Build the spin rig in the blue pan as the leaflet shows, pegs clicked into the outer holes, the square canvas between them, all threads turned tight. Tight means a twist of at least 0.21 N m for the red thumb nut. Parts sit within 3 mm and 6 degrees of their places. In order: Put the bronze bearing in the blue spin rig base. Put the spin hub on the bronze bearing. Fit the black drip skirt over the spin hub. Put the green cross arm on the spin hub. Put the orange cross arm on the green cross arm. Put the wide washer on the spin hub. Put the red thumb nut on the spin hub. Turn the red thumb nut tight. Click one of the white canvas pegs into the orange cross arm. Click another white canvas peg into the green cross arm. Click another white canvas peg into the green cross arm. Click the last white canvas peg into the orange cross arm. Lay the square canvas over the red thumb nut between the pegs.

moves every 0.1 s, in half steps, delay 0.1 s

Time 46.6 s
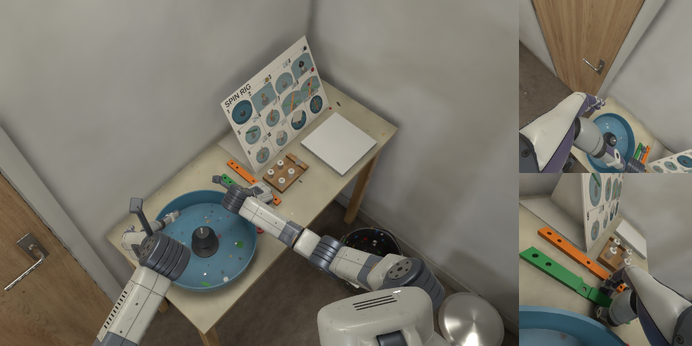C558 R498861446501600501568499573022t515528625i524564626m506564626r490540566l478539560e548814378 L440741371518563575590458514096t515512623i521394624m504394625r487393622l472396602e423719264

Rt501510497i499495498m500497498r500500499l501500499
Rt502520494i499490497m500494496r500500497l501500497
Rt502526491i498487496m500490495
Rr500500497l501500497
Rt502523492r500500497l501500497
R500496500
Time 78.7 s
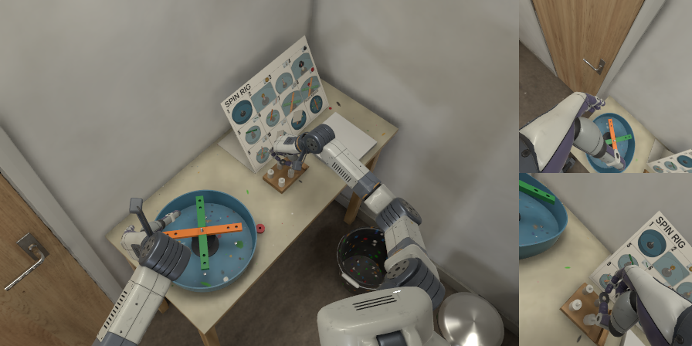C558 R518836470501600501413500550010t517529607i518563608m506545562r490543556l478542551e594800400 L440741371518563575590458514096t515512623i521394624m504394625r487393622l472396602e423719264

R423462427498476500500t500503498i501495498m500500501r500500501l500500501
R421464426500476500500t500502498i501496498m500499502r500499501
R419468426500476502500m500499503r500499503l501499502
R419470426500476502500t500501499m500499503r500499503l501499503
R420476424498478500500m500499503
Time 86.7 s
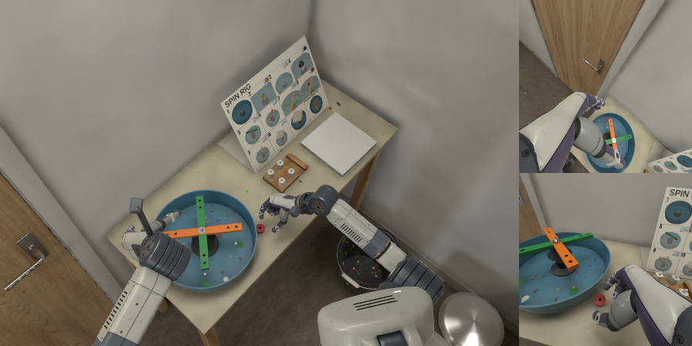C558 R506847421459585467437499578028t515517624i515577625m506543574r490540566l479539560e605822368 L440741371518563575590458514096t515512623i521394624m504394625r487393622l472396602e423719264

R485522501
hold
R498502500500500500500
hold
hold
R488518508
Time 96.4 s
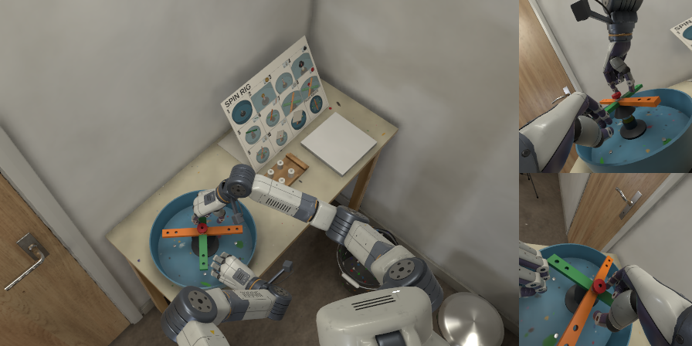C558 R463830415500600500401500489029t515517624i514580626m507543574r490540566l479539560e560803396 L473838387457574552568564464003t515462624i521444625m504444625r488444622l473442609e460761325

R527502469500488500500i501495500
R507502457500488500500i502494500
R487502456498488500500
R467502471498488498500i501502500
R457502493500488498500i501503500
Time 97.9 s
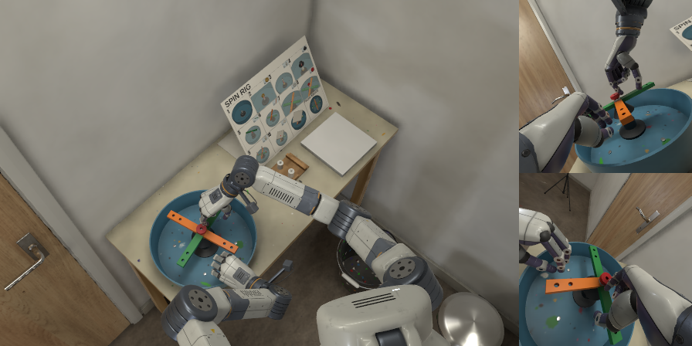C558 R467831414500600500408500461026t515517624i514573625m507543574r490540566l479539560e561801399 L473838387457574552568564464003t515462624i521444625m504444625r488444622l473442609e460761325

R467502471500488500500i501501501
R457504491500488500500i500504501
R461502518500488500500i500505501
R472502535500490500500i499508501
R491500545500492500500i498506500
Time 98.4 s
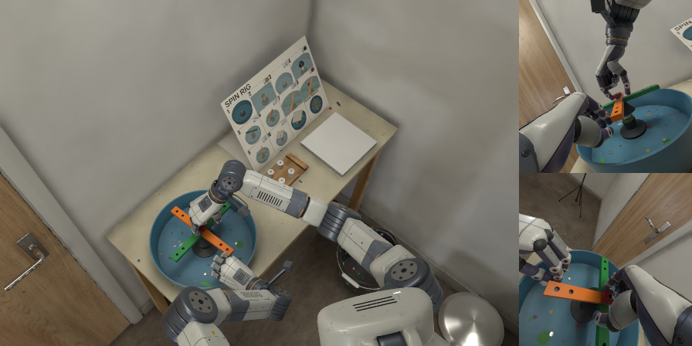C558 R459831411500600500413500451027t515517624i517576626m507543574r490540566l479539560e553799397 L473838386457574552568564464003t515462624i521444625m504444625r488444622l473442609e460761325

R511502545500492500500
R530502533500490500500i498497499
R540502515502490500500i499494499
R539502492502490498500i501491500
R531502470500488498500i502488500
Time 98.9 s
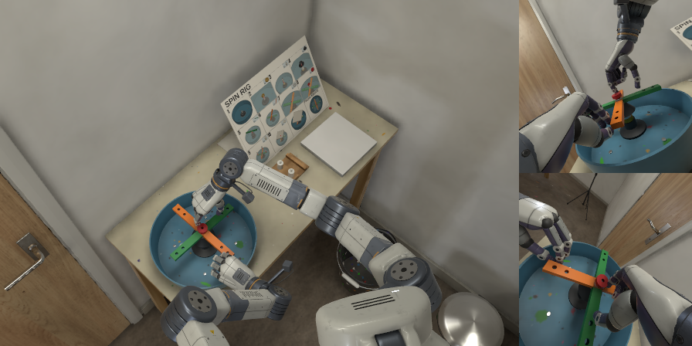C558 R463831419499600501417500444032t515517624i512585625m507543574r490540566l479539560e552796400 L473838387457574552568564464003t515462624i521444625m504444625r488444622l473442609e460761325

R517502450498484498500i503488500
R495502446498484500500i502496500
R468500467500486498500i501502500
R457502493500488498500i500503500
R459504518498488500500i499505500
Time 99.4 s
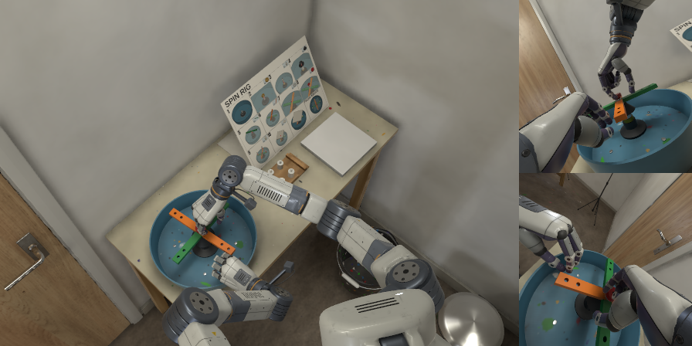C558 R462831410501600501424501436024t515517624i517568624m507543574r490540566l479539560e552797399 L473838386457574552568565464003t515462624i521444625m504444625r488444622l473442609e460761325

R469502539500490500500i498508501
R490502547502490500500i498504500
R511502545502490500500i499499500
R530502531500490500500i499497500
R538500512500490500500i500495500
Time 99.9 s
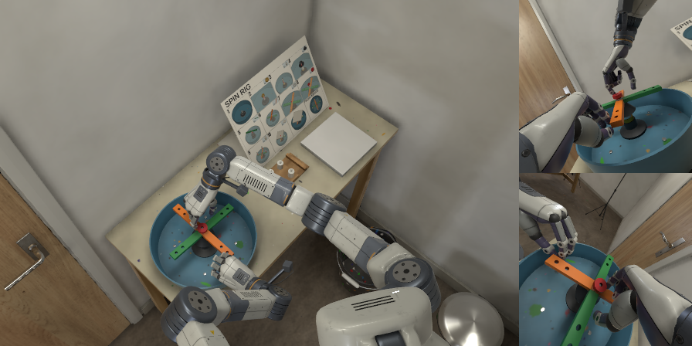C558 R458831419500600500431500428030t515517624i514582625m507543574r490540566l479539560e542790399 L473838386457574552568564464003t515462624i521444625m504444625r488444622l473442609e460761325

R539502490500490500500i502493500
R533502468500488498500i502491500
R516504452498486498500i502497500
R489502453500486498500i501502501
R465502470500488498500i501505501
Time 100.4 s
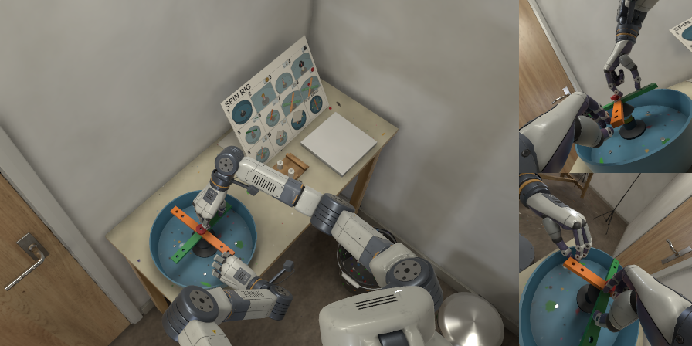C558 R465831415500600500437500422024t515517624i515570625m507543574r490540566l479539560e548792400 L474838386457574552567565464003t515462624i521444625m504444625r488444622l473442609e460761325

R455504493500488500500i500506501
R458502516500488500500i499506500
R467502532500490500500i498504500
R482500527i498500500
Ri499498500
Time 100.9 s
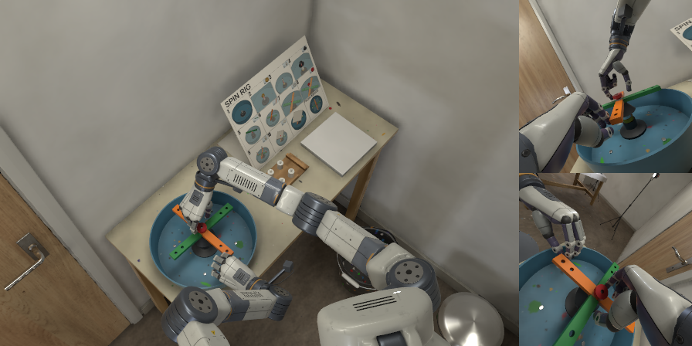C558 R455831416500600500446500416029t515517624i515579626m507543574r490540566l479539560e535785397 L473838386457574552568564464003t515462624i521444625m504444625r488444622l473442609e460761325

Ri499498500
Ri500497500
hold
Ri501497500
R504500509
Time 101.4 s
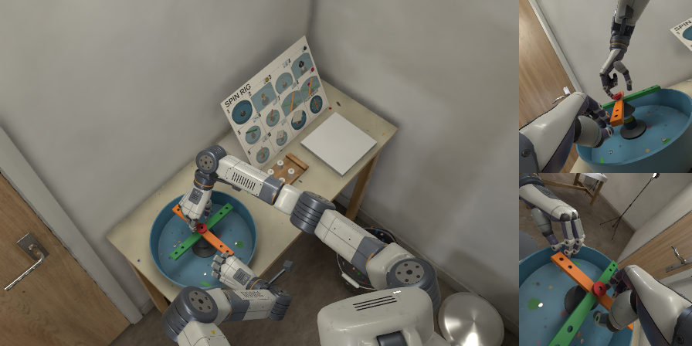C558 R455831416500600500445500416029t515517624i514578626m507543574r490540566l479539560e534783397 L473838386457574552568564464003t515462624i521444625m504444625r488444622l473442609e460761325

R514500523i501497499
R527500528
R539502520i501493499
R543502501
R540502476i503493500
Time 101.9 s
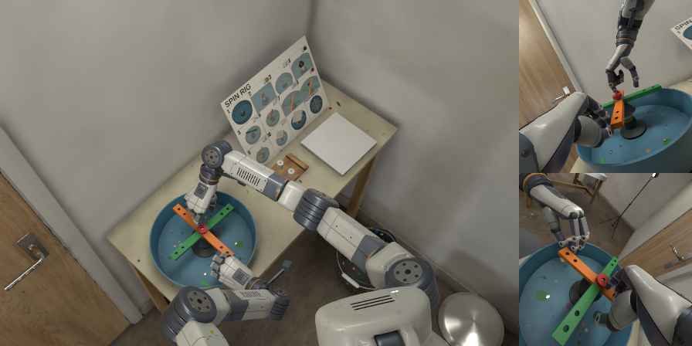C558 R459831421500600500445500417028t515517624i514577625m507543574r490540566l479539560e537784399 L473839387457574552568564464003t515462624i521444625m504444625r488444622l473442609e460761325

R523502458
R500502453i501502501
R476502466i500503501
R461502484i499505501
R460500504
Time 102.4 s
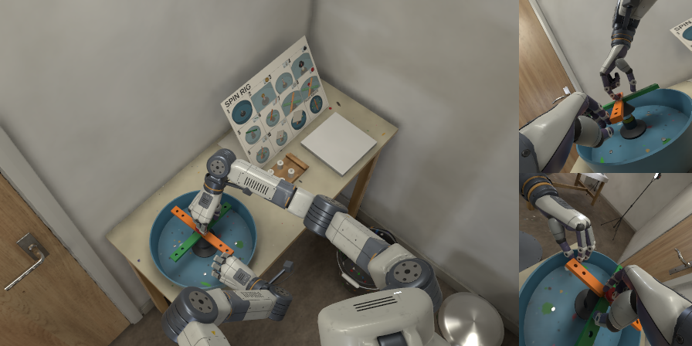C558 R461831412501600500445500416025t515517624i517571625m507543574r490540566l479539560e543791399 L473838386457574552568564464003t515462624i521444625m504444625r488444622l473442609e460761325

R464500523i498505500
R480502539i498501499
R501502545i498498499
R523502536i499497499
R539500518i500495500
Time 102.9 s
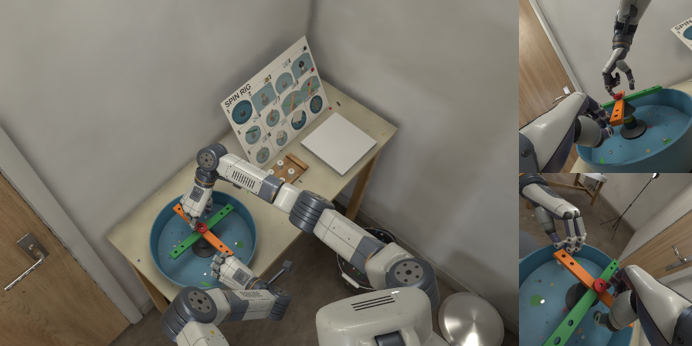C558 R456832419500600500445500416030t515517624i514581625m507543574r490540566l479539560e533783397 L473838386457574552568564464003t515462624i521444625m504444625r488444622l473442609e460761325

R542500496i502493500
R542502476i502491500
R525502458
R500502453i501502501
R476502460i501505501
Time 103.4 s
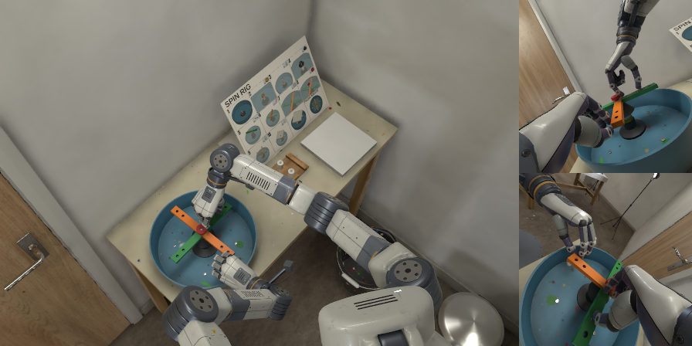C558 R464831416500600500445500417025t515517624i515570624m507543574r490540566l479539560e543790400 L474838386457574552568564464003t515462624i521444625m504444625r488444622l473442609e460761325

R462504478i500507501
R458500504i499507500
R463500523i498508500
R478500538i498502500
R499502543
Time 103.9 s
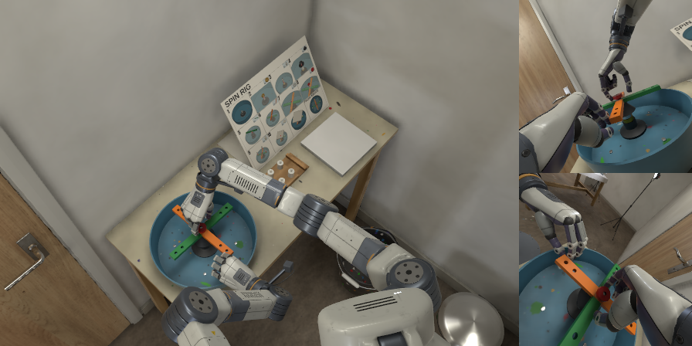C558 R456832415500600500446500416030t515517624i516581625m507543574r490540566l479539560e536786397 L473838386457574552568564464003t515462624i521444625m504444625r488444622l473442609e460761325

R511500533i499497500
Ri500494500
R505498503i501494500
Ri501495500
Ri501495500
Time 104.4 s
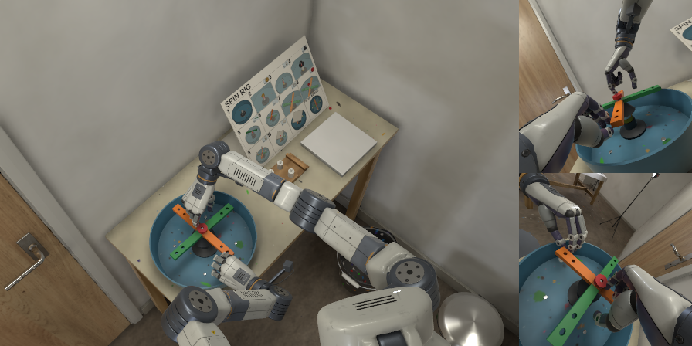C558 R457832420500600500445500416029t515517624i514578625m507543574r490540566l479539560e533782398 L473838386457574552568564464003t515462624i521444625m504444625r488444622l473442609e460761325

hold
R500502502i502496500
R492502509
R484500497
R478498471i500500499
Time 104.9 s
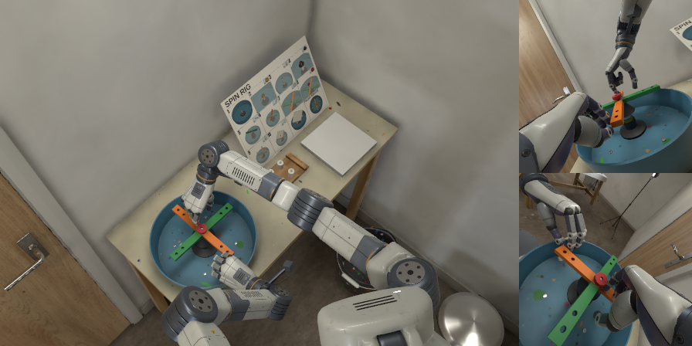C558 R456832421500600500445500416027t515517624i516574626m507543574r490540566l479539560e532780397 L473838386457574552568564464003t515462624i521444625m504444625r488444622l473442609e460761325

R486500450t500504501i499495500
R504500444t500504500i499496500e541548500
R516502454t500505500
R511502476t500505500i500499500
Rt500504500
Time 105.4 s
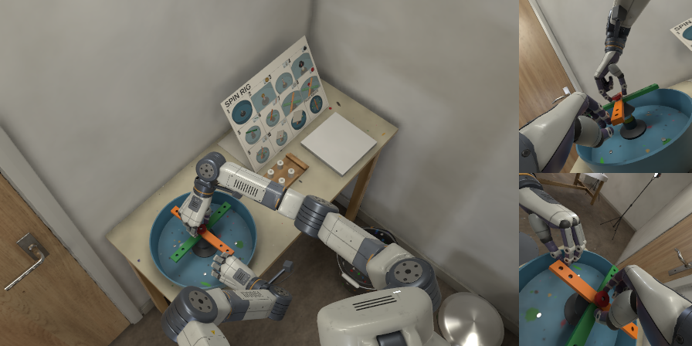C558 R456832410500600501445501416020t515521624i515570625m507543574r490540566l479539560e537788397 L473838386457574552568564464003t515462624i521444625m504444625r488444622l473442609e460761325

Rt500504500i500501500
Rt500504500
Rt500503499i500496499
Rt501515496i502484496m500500498r500500498l500500498
Rt502527490i504472490m500500497r500500497l500500497
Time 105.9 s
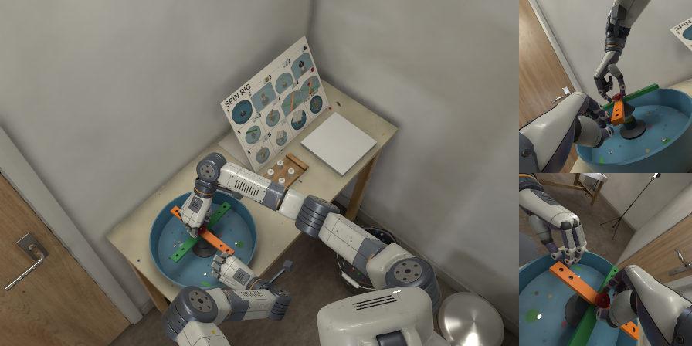C558 R456832410500600500445500416016t515525624i515569625m507543574r490540566l479539560e537788397 L473838386457574552568564464003t515462624i521444625m504444625r488444622l473442609e460761325

Rt504537484i506465484m500500497l501500497
Ri506467485m500500497r500500497l501501497
Ri506466484m500500497r500500497
Rm500500497l500500498
R500500500500510500500m500500497r500500497l500500498
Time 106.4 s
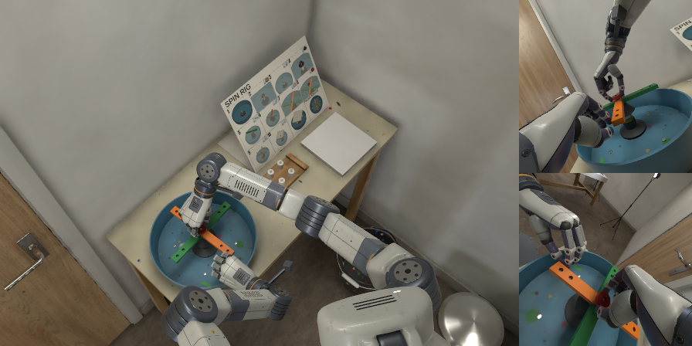C558 R455832410500600500445500416012t515528624i516566624m507543569r490540561l479540555e537788397 L473838386457574552568564464003t515462624i521444625m504444625r488444622l473442609e460761325

R500504500500524500500i505466484m500500497l500500498
R500506500500544500500
R500504498500560500500t506536484m500500497r500501498l500501498
R500504500500570500500
R500504500500574500500
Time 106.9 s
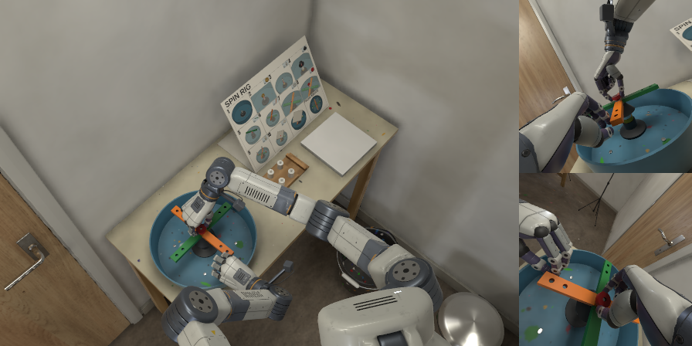C558 R456832410501600500420501440012t514528624i516565624m507543565r490540558l479540552e545795397 L473838386457574552568564464003t515462624i521444625m504444625r488444622l473442609e460761325

R500504500500574502500m500501499r499501499l500501499
R500504500500574502500
R500504500498572500500
R500504500498574500500m500501499r500501499
R498504500500576500500
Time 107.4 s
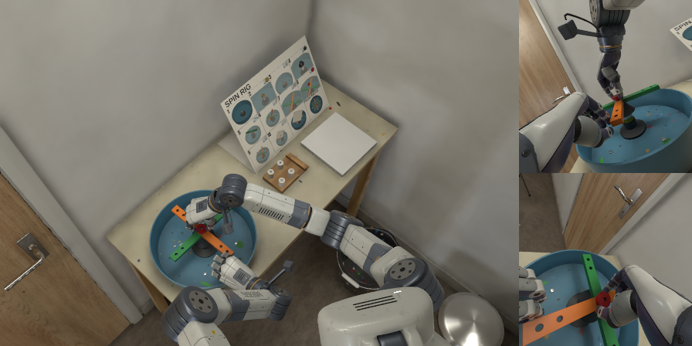C558 R456832410500600499400500502012t514528624i516566624m507544563r490541557l478541551e555804394 L473838386457574552568564464003t515462624i521444625m504444625r488444622l473442609e460761325

R500504500500574500500
R500504500500574498500
R500504500500574498500
R500504498500574498500
R500504498500574498500e466496485
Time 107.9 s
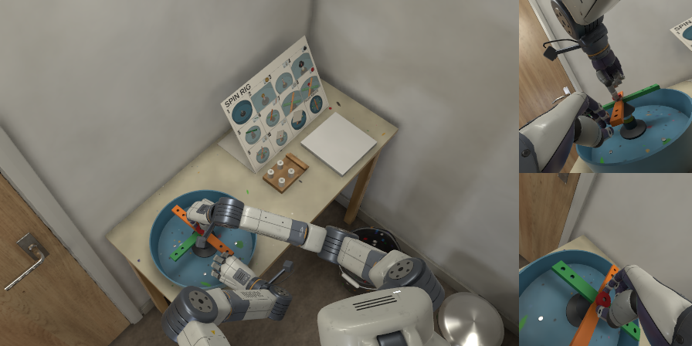C558 R455832410500600499423500563012t514528624i516566624m507545562r490542556l478541551e553811386 L473838386457574552568564464003t515462624i521444625m504444625r488444622l473442609e460761325

R500504498500574498500e464478505
R500504500500574498500
R500504500500556498500t508535484r500501499
R500502498500528498500
hold
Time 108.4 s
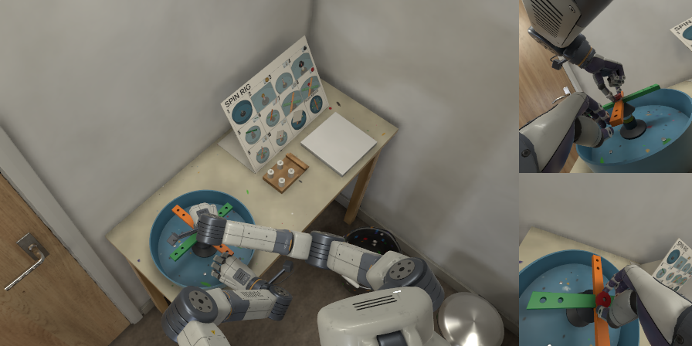C558 R455832410499600500469500595012t514528624i516566625m507545562r490542556l478541551e543809382 L473838386457574552568564464003t515462624i521444625m504444625r488444622l473442609e460761325

Li501501500
Rt506534486i505467485
Rt502517495i502483495
R500498500t499500500i499500500
Rt500498500i499502500
